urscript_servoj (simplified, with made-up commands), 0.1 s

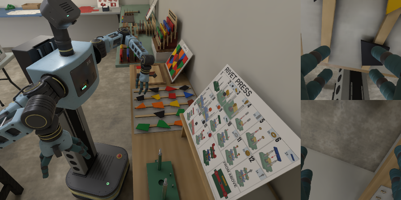R joints 111 113 -81 136 -74 115 164, 250 -402 229, -1 0 -100, 73 68 -1, 112, tips 19 -66 131, 19 66 131, -19 66 131, -19 -66 131. L joints 89 82 -104 129 -86 82 -12, 312 279 50, -20 -11 -97, 54 -84 -1, 53, tips 19 35 131, 19 -35 131, -19 -35 131, -19 35 131. Torso joints 674. Base. Camera 595 -650 747, -18 76 -63, 97 22 0
right: servoj([1.9358, 1.9653, -1.4162, 2.3817, -1.2959, 2.0122, 2.8551])
right: rq_move(0)
right: set_thumb([0.019, -0.066, 0.131])
right: set_index([0.019, 0.066, 0.131])
right: set_middle([-0.019, 0.066, 0.131])
right: set_ring([-0.019, -0.066, 0.131])
left: servoj([1.5561, 1.4379, -1.8159, 2.2474, -1.5075, 1.4281, -0.2173])
left: rq_move(133)
left: set_thumb([0.019, 0.035, 0.131])
left: set_index([0.019, -0.035, 0.131])
left: set_middle([-0.019, -0.035, 0.131])
left: set_ring([-0.019, 0.035, 0.131])
set_torso([0.674])
set_base([0.000, 0.000, 0.0000])

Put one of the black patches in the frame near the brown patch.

left: servoj([1.5962, 1.3051, -1.8836, 2.2681, -1.5067, 1.3543, -0.0475])
left: rq_move(132)
left: set_thumb([0.019, 0.035, 0.132])
left: set_index([0.019, -0.036, 0.131])
left: set_ring([-0.019, 0.036, 0.131])
set_base([0.000, 0.000, -0.0002])
